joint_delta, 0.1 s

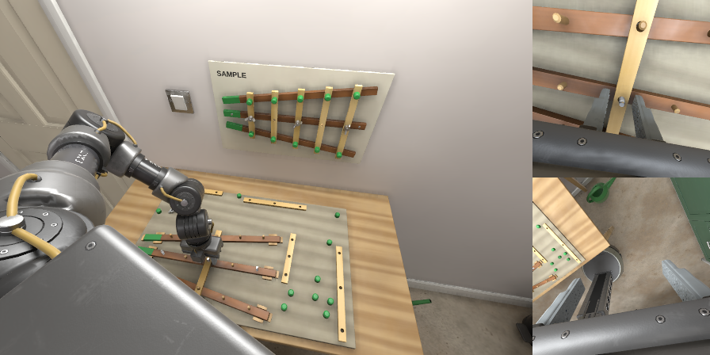R joints -29 140 46 109 -77 41 146, 453 -358 539, 0 0 -100, 0 -100 0, 110. L joints 65 60 -119 117 -46 -32 -20, 299 383 42, 0 0 -100, 39 -92 0, 33. Torso joints 925. Base. Head 33 47. Camera 118 43 781, 58 37 -73, 54 -84 0

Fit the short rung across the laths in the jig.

R500499500501500500500500 L538518502537457509530500 B500500500
